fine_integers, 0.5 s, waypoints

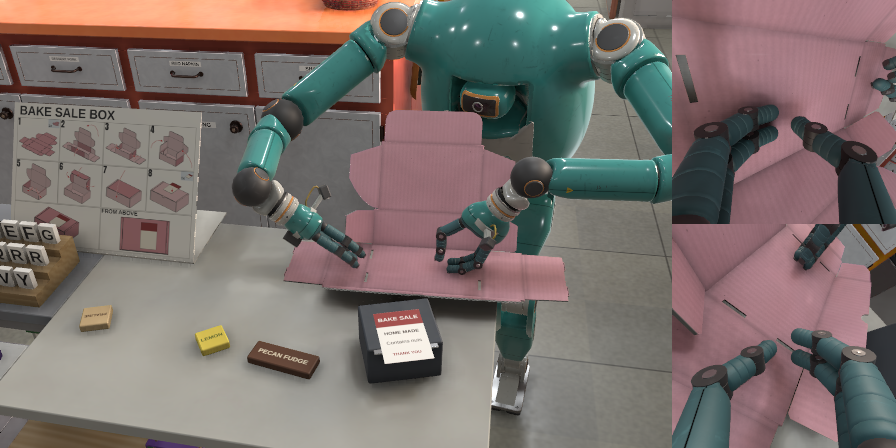R 550 -153 800, -20 76 -62, 62 59 52, 13, tips 0 -16 146, 12 15 146, -12 14 146. L 476 14 784, 13 -57 -81, 16 -80 58, 11, tips 0 15 145, 12 -13 146, -12 -13 146. Base. Camera 1544 290 1600, -75 -36 -55, -40 91 -5
55002,-15254,80032,-7278,-23737,-10187,1303,0,-1563,14563,1152,1493,14645,-1152,1407,14643,47554,1396,78386,25087,2569,979,1139,0,1548,14523,1152,-1314,14621,-1151,-1288,14609,0,0,0

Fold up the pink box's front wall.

63478,-12713,83143,-2890,-28554,-6876,1367,0,-1580,14569,1152,1393,14645,-1152,1499,14641,47507,1573,77220,25129,2633,885,2972,0,1501,14552,1152,-3006,15012,-1152,-3188,15109,10,4,-3
